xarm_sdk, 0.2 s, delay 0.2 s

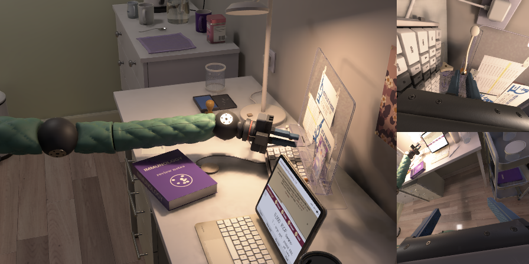R 508 -515 238, 61 45 -65, 39 -89 -25, 110. L 1286 420 96, 97 -20 -13, 14 0 99, 15. Camera 1032 -911 860, -2 87 -48, 100 2 0
right.set_servo_cartesian([507.7, -515.1, 237.7, -159.0, -45.6, 8.5])
right.set_gripper_position(850)
left.set_servo_cartesian([1285.5, 420.0, 96.2, 97.7, 1.8, 78.8])
left.set_gripper_position(115)

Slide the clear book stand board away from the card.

right.set_servo_cartesian([507.3, -515.0, 237.9, -159.1, -45.6, 8.5])
left.set_servo_cartesian([1281.2, 432.1, 95.7, 98.0, 2.0, 77.7])
left.set_gripper_position(0)
